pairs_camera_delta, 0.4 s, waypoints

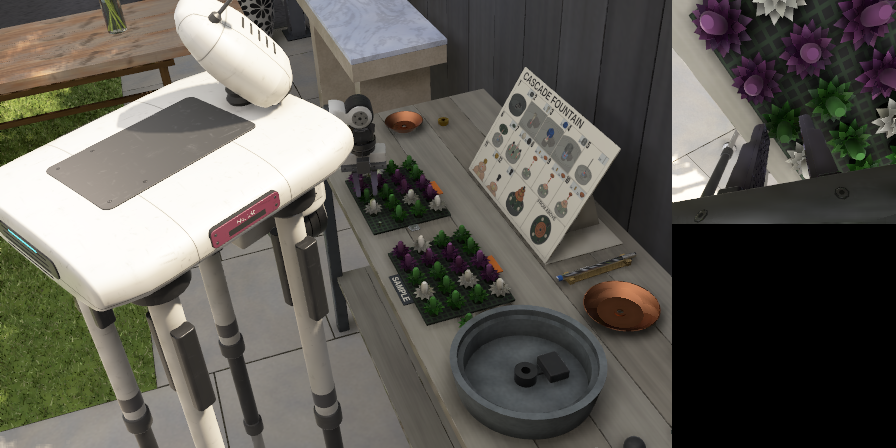R 77 -85 1918, 11 80 60, 99 -8 -7, 30. Base. Camera 1959, -10 -79 -60

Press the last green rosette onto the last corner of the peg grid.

position x=+2 y=-10 z=-14 rotation rx=+0.0 ry=-0.4 rz=-0.3 | base forward=+0 left=+0 turn_left=+0.0
